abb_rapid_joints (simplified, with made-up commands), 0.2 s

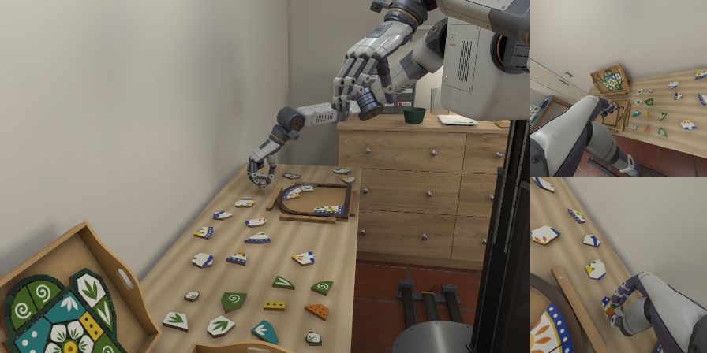R joints 37 36 -46 81 36 -54 22, 637 -237 847, -1 0 -100, 98 20 -1, 20, tips 13 29 124, 24 61 125, 7 66 125, -10 43 56, -22 42 51. L joints 94 76 -70 129 70 -97 70, 459 337 1203, 0 0 -100, -92 -39 0, 96, tips 15 12 123, 21 -106 124, 4 -106 125, -13 -107 122, -28 -104 102. Torso joints 781. Base. Camera 668 1122 1338, -3 -94 -33, -100 4 -3
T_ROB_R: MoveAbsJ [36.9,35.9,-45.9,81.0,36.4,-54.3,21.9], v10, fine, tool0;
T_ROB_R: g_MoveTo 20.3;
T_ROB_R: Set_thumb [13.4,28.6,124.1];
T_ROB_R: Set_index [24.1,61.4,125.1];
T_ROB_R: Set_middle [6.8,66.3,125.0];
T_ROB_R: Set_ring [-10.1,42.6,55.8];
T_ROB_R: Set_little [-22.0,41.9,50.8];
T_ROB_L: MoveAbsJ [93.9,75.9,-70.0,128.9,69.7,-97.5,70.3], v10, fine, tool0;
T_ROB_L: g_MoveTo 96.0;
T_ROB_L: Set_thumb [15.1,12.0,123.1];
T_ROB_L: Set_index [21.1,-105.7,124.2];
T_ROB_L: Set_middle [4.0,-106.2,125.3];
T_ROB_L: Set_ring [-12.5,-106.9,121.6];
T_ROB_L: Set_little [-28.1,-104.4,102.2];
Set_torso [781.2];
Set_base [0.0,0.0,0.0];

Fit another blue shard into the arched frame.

T_ROB_R: MoveAbsJ [38.6,41.5,-49.7,80.7,60.6,-49.1,-10.5], v150, fine, tool0;
T_ROB_R: g_MoveTo 5.6;
T_ROB_R: Set_thumb [16.6,44.4,119.4];
T_ROB_R: Set_index [22.9,54.5,123.1];
T_ROB_R: Set_middle [6.3,59.9,122.7];
T_ROB_R: Set_ring [-10.2,43.2,55.4];
T_ROB_R: Set_little [-21.3,41.2,50.6];
T_ROB_L: MoveAbsJ [93.9,75.9,-70.0,128.8,69.6,-97.4,70.2], v10, fine, tool0;
